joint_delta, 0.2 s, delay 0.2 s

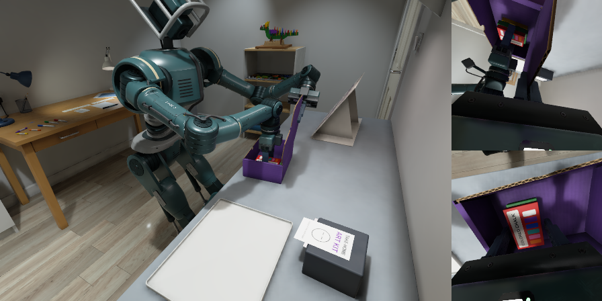R joints 72 19 -82 91 -107 92 -109, 452 -36 825, 0 0 -100, 0 100 0, 70. L joints 55 23 -32 81 89 -92 134, 530 65 970, -5 -76 -65, 100 0 -9, 3. Torso joints 346. Base. Camera 640 -808 1278, -38 80 -46, 91 41 -3

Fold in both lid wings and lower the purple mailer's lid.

R528505520517528529511500 L500500500501500500500497 B500500500
